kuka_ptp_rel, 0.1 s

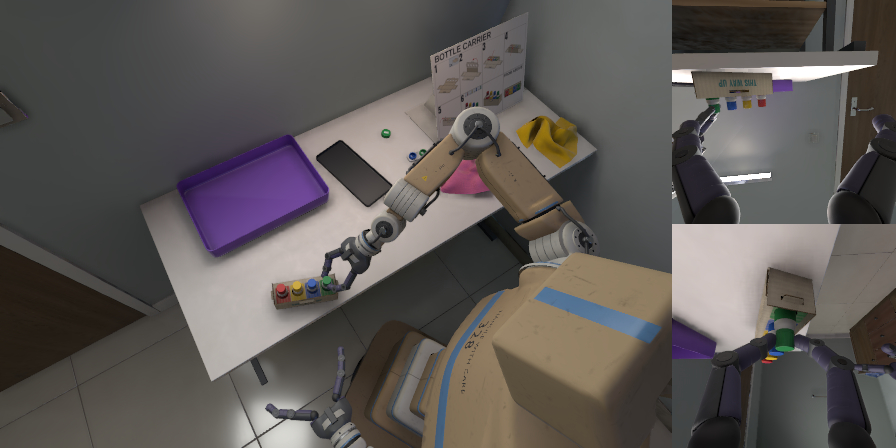R joints 108 31 -114 115 -33 -12 24, 446 -62 87, 36 54 -76, -82 57 2, 17, tips 0 -16 146, 0 18 146. L joints 23 50 -88 140 60 -35 -80, 385 161 75, 88 -40 -26, 41 91 0, 126, tips 0 101 127, 0 -100 130. Torso joints 420. Base. Camera 308 185 963, 20 -41 -89, -87 -49 2

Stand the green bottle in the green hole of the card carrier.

R: PTP_REL {A1 -0.08, A2 -0.02, A3 -0.02, A4 0.03, A5 0.04, A6 -0.11, A7 -0.02}
R: GRIP(1.9)
